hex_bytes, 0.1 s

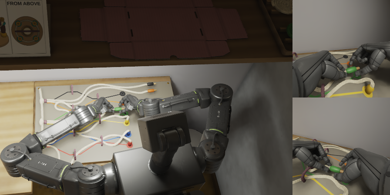R 74 1334 843, -56 83 -6, -10 0 99, 14, tips 12 20 105, 13 58 106, 5 37 60, -8 33 52, -18 33 48. L 34 1338 836, 71 69 11, 15 0 -99, 0, tips 12 -30 106, 14 -45 106, 6 -38 55, -8 -35 49, -18 -34 44. Base. Camera 1385, 12 82 56, 99 -14 0

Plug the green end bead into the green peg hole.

800800800800800800D6B800800800800800800800800800800800800800800800800800800800800800FFF8037F37FA800800800800800800800800800800800800800800800
